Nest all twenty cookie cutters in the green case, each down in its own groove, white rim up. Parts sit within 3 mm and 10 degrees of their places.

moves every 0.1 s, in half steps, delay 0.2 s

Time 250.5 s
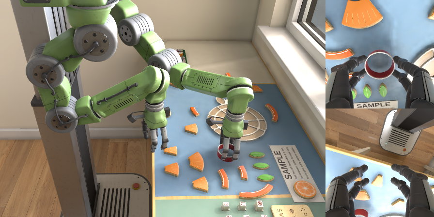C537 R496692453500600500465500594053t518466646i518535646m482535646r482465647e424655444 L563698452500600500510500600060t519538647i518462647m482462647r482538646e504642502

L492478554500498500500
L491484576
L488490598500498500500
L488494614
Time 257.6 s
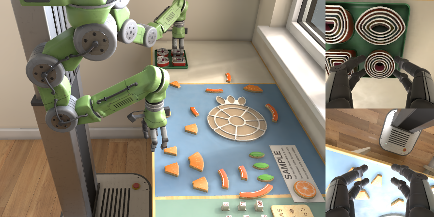C537 R496692453500600500465500594053t518466646i518535646m482535646r482465647e424655444 L524701649500600500498500600066t519541647i518459647m482459647r482542646e481651587

L506414475
L514418456
L520440439
L525466419
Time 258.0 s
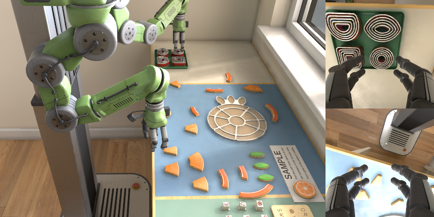C537 R496692453500600500465500594053t518466646i518535646m482535646r482465647e424655444 L525687646500600500497500600071t519544647i518457647m482456647r482543646e482646585

L530484406
L532494395
L536496389
L536498387
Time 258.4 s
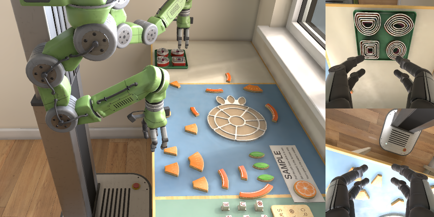C537 R496692453500600500465500594053t518466646i518535646m482535646r482465647e424655444 L531680629500600501497499600071t519544647i518457647m482456647r482544646e481645575

L536500389
L533500393
L531500400
L526500414
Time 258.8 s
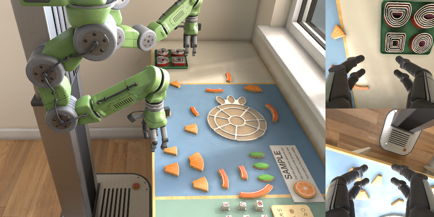C537 R496692453500600500465500594053t518466646i518535646m482535646r482465647e424655444 L539680606500600501497499600071t519544647i518457647m482456647r482544646e480646564

L522500429
L516500448
L510498467
L504498484
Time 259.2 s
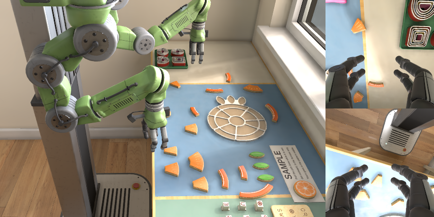C537 R496692453500600500465500594053t518466646i518535646m482535646r482465647e424655444 L545680589500600501497499600071t519544647i518457647m482456647r482544646e480646558

hold
hold
hold
hold
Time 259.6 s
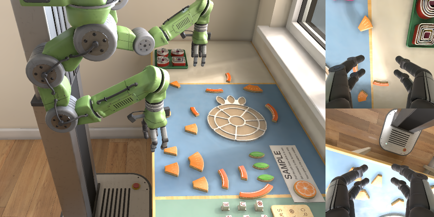C537 R496692453500600500465500594053t518466646i518535646m482535646r482465647e424655444 L546680586500600500497500600071t519544647i518457647m482456647r482544646e480646558

hold
L498500502
hold
hold
hold
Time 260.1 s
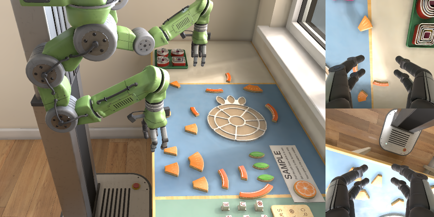C537 R496692453500600500465500594053t518466646i518535646m482535646r482465647e424655444 L545680586500600500497500600071t519544647i518457647m482456647r482544646e480646558

hold
hold
hold
hold
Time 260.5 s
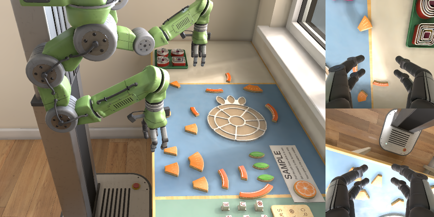C537 R496692453500600500465500594053t518466646i518535646m482535646r482465647e424655444 L545680586500600500497500600071t519544647i518457647m482456647r482544646e480646558

hold
hold
hold
hold
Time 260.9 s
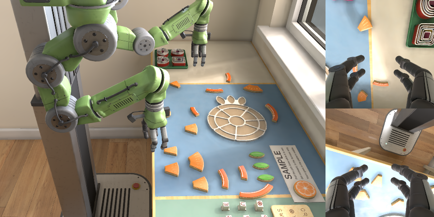C537 R496692453500600500465500594053t518466646i518535646m482535646r482465647e424655444 L545680586500600500497500600071t519544647i518457647m482456647r482544646e480646558

done
